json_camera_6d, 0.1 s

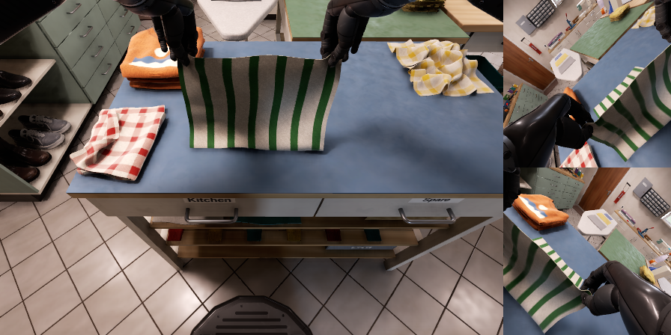R 147 -198 439, -1 56 83, -20 -81 55, 0, tips 15 44 122, 21 57 125, 4 54 124, -13 51 122, -27 53 109. L -120 -200 440, 0 56 83, -21 81 -55, 0, tips 14 -44 122, 21 -55 125, 4 -56 124, -12 -52 122, -27 -54 109. Base. Head 0 49. Camera 1305, 0 -58 -82
{"right": {"position": [0.147, -0.198, 0.439], "rotation": [-0.980, 0.160, -0.118, -0.199, -0.814, 0.545], "gripper": 0.000, "thumb": [0.015, 0.044, 0.122], "index": [0.021, 0.057, 0.125], "middle": [0.004, 0.054, 0.124], "ring": [-0.013, 0.051, 0.122], "little": [-0.027, 0.053, 0.109]}, "left": {"position": [-0.120, -0.200, 0.440], "rotation": [0.977, 0.177, -0.121, -0.215, 0.809, -0.547], "gripper": 0.000, "thumb": [0.014, -0.044, 0.122], "index": [0.021, -0.055, 0.125], "middle": [0.004, -0.056, 0.124], "ring": [-0.012, -0.052, 0.122], "little": [-0.027, -0.054, 0.109]}, "base": [0.000, 0.000, 0.000], "head": [-0.001, 0.848]}

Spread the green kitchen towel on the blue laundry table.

{"right": {"position": [0.149, -0.210, 0.462], "rotation": [-0.980, 0.160, -0.119, -0.199, -0.813, 0.547], "gripper": 0.000, "thumb": [0.017, 0.051, 0.120], "index": [0.021, 0.050, 0.123], "middle": [0.005, 0.054, 0.124], "ring": [-0.013, 0.051, 0.122], "little": [-0.027, 0.054, 0.109]}, "left": {"position": [-0.118, -0.211, 0.463], "rotation": [0.977, 0.177, -0.121, -0.215, 0.809, -0.548], "gripper": 0.000, "thumb": [0.016, -0.049, 0.120], "index": [0.021, -0.049, 0.123], "middle": [0.004, -0.055, 0.124], "ring": [-0.012, -0.052, 0.122], "little": [-0.027, -0.055, 0.109]}, "base": [0.000, 0.000, 0.000], "head": [-0.001, 0.846]}
